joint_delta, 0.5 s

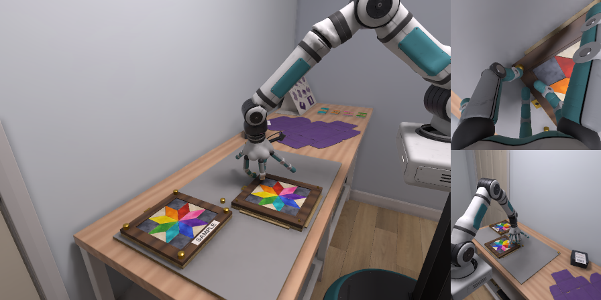R joints -19 42 97 -18 48 -53, 584 125 56, -2 -25 -97, 8 96 -25, 31, tips 0 -22 146, 112 -37 130, 14 20 146, -14 19 146, -113 -37 129. Torso joints 693. Base. Camera 296 937 520, 43 -81 -40, -89 -46 -3

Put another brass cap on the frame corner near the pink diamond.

R560464519593470384507t500495500i500500500m501502500r499502500l500500500 B500500500
